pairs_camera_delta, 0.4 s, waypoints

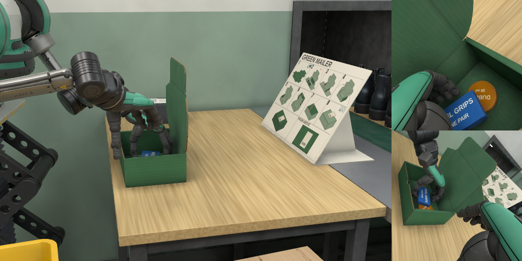R -136 17 953, 10 85 51, 41 -50 76, 96, tips 15 -12 123, 21 106 124, 4 107 125, -13 107 121, -27 101 104. L -123 72 1223, 0 96 29, -100 1 -1, 64, tips 15 -6 124, 21 -85 126, 4 -85 125, -13 -86 122, -27 -86 109. Base. Camera 1211, 0 -96 -29

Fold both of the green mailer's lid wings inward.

R: position x=+0 y=+0 z=+0 thumb thumb_x=+0 thumb_y=+0 thumb_z=+0 index index_x=+0 index_y=+1 index_z=+0 middle middle_x=+0 middle_y=+0 middle_z=+0 ring ring_x=+0 ring_y=+0 ring_z=+0 little little_x=-1 little_y=+3 little_z=-2 | L: position x=+0 y=-12 z=-4 grip=+1 thumb thumb_x=+0 thumb_y=+0 thumb_z=+0 index index_x=+0 index_y=-1 index_z=+0 middle middle_x=+0 middle_y=-1 middle_z=+0 ring ring_x=+1 ring_y=-1 ring_z=+0 little little_x=-1 little_y=-3 little_z=+0 | base forward=+0 left=+0 turn_left=+0.0
